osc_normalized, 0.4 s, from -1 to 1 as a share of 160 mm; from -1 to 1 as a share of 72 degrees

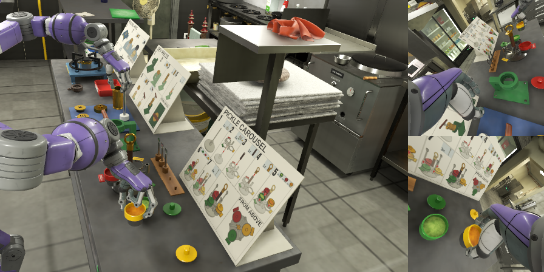R 449 -365 93, -13 -22 -97, 76 -64 4, 52, tips 15 13 125, 23 80 125, 6 80 126, -10 41 57. L 538 221 202, 0 0 -100, -66 75 -1, 33, tips 15 -23 124, 24 -70 125, 6 -70 125, -10 -40 66. Base. Camera 250 -1068 748, 41 77 -49, 90 -42 11

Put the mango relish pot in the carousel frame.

[0.244, 0.429, 0.321, -0.001, -0.001, 0.038, 0.24, 0.000, 0.000, 0.000, 0.000, 0.000, 0.000, 0.000, 0.000, 0.000, 0.000, 0.010, -0.009, 0.000, 0.000, 0.000, 0.000, 0.000, 0.000, 0.32, 0.000, 0.000, 0.000, 0.000, 0.000, 0.000, 0.000, 0.000, 0.000, 0.000, 0.000, 0.000, 0.000, 0.000, 0.000]
